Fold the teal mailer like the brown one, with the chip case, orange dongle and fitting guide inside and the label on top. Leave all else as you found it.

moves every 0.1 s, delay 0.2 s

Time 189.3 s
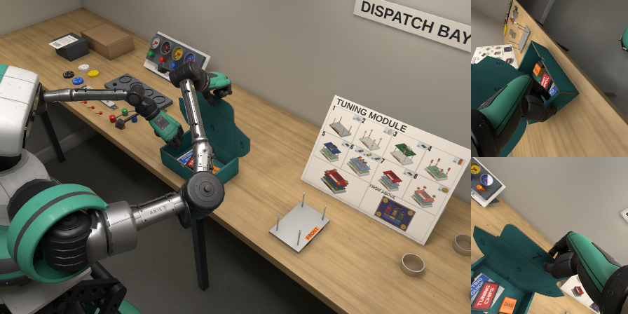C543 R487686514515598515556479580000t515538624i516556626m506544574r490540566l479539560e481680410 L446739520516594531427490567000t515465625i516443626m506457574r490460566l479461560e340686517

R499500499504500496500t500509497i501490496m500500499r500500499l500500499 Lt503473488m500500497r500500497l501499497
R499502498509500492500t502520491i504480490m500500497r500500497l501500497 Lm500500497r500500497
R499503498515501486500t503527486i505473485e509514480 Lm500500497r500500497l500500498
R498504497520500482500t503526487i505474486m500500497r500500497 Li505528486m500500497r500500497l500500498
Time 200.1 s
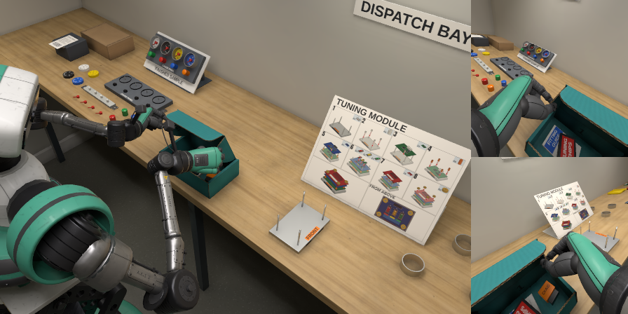C543 R486716483522550584597483484000t521540624i516553626m507545562r490543556l478542551e463728368 L446717518581550530526515405000t520459624i517447624m507455563r490457556l478458551e336699512

R491527493523496497500 L494527491507504478500t501475488e481530479
R493527495521496497500 L495526493507504480500e481538472
R494523496517496497500 L496522495505503484500e480545461
R496517498511496499500 L496517497503503489500e479544455
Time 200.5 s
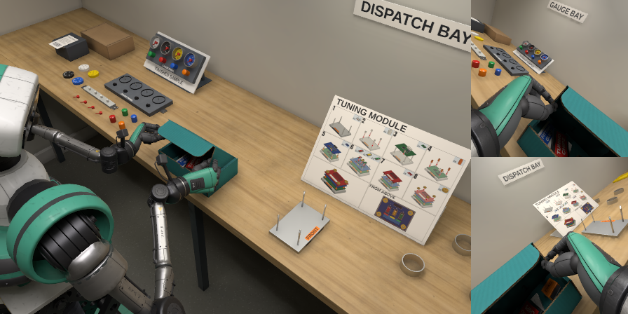C543 R483723480522524595597482482000t519539624i516553626m507545562r490543556l478542551e455730356 L443724515592524531528517405000t520460624i516446624m507455563r490457556l478458551e328710504

R498509500t496526488i506469484 L496510500501502495500e484528467
R499504500 Le490511484
hold
Lt500473487
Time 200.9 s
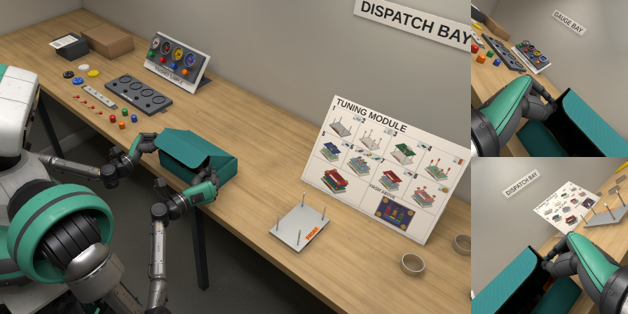C543 R483727479521510597597482481000t518538625i517552626m507545562r490543556l478542551e453731354 L442728514594510531529517406000t519461624i517447624m507455563r490457556l478458551e323723492

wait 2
Rt497519492i504479491 Lt499476490i504519491
Rt499504499i501495499 Lt498481493i502514494
Rt500499500i500501500 Lt498485495i502510496
Rt500499500i500502500 Lt497488496i501508497
Rt500499499i500503500 Lt498489496i501506498
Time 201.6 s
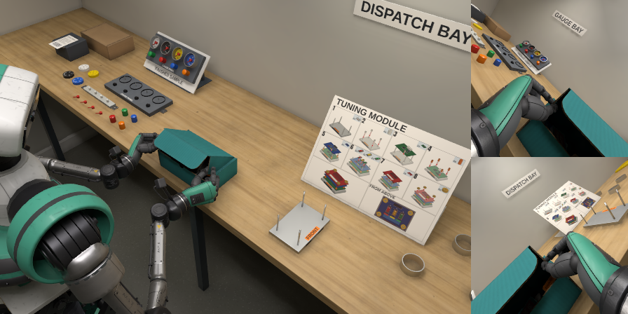C543 R483727479520510597597482482000t518536625i517552626m507545562r490543556l478542551e453731353 L442728514594510531529517406000t518462625i516447624m507455563r490457556l478458551e322723491

Rt499499499i499505500 Lt498490497i501505498
Rt498496499i498512499m500499503r500499502l500499501 Lt498491497
Rt497489499i498515497m500499506r500500504l501497503 Lt498492498i501504499
Rt497488500i498521498m500500507r500499505l500499504
